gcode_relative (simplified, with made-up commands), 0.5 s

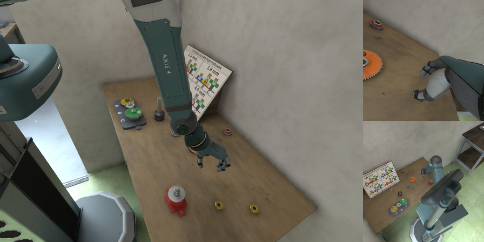R 600 -149 75, 0 0 -100, 95 -30 0, 47, tips 15 16 124, 24 78 125, 7 78 125. Base. Camera 373 -461 571, 24 73 -64, 97 -25 8

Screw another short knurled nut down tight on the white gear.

G91 G1 X71.5 Y-88.1 Z-14.3 A-0.2 B-0.1 C-5.4 S46.6
